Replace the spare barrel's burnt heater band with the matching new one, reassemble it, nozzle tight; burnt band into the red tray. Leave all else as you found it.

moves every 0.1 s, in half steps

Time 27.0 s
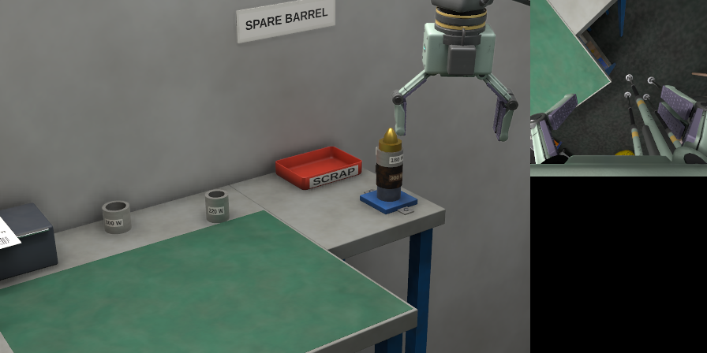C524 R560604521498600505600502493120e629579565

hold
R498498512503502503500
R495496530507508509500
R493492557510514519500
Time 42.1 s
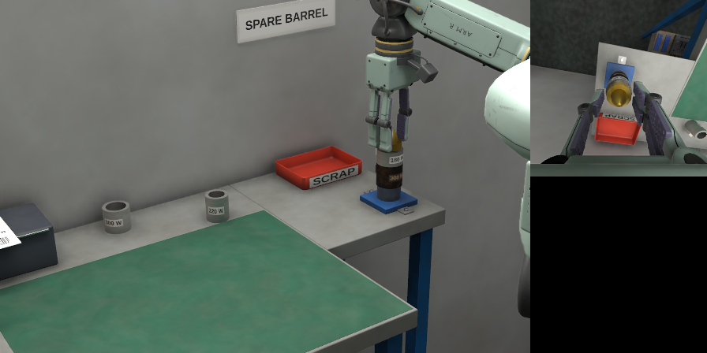C524 R552634600500600500426500433049e618603547

R500498500500508500500
R500500500500548500500
R500502500500592500500
R500500500500612500500
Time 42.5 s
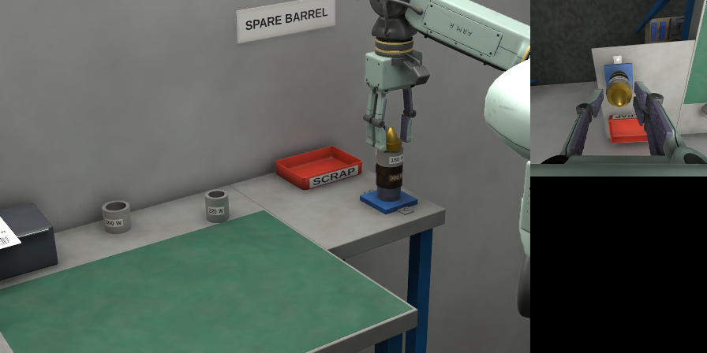C524 R552634600500600500412500453049e618602546

R500498500500616500500
R500500500500618500500e502474490
R500500500500618500500
R500500500500618500500
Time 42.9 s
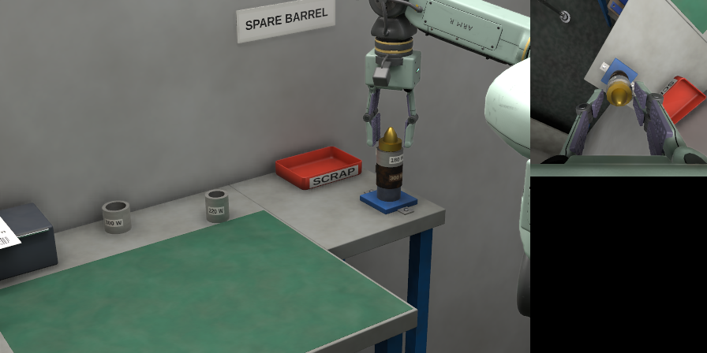C524 R551634600500600500413500549049e619597544

R500502500500616500500
R500502500500618500500
R500500500500616500500
R500500500500616500500
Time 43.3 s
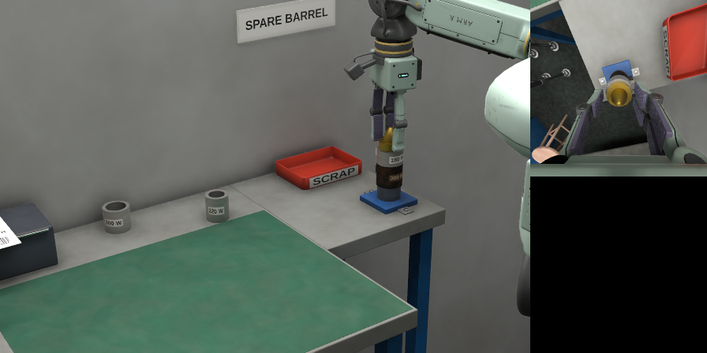C524 R552635600500600500483500599049e618592542

R500500500500616500500e501496496
R500500500500616500500
R499500502500614500500e501506503
R500500500500616500500
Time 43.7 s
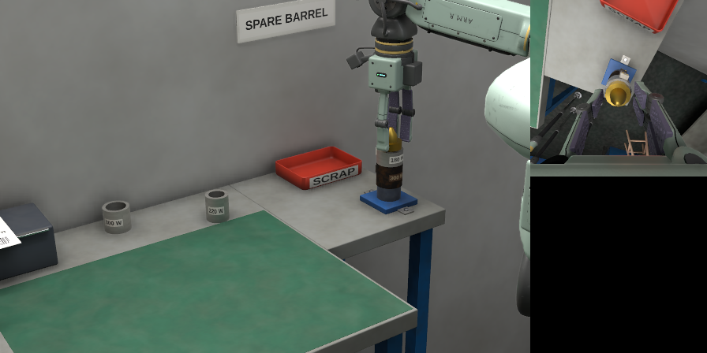C524 R552635600500600500566500575049e618591542

R500502500500616500500e501506503
R500500500500616500500
R498502499500616500500e499496497
R500500500501614498500e502504501
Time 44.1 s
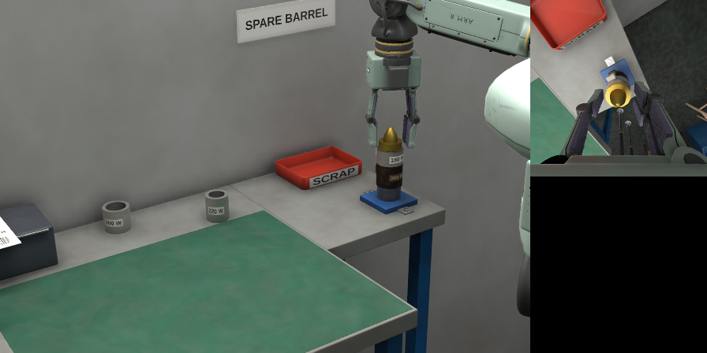C524 R551635600500600500600500496049e618591542

R500500500500614500500
R500502500500618500500e501506503
R500500500500618500500
R499500502500618500500e499506504
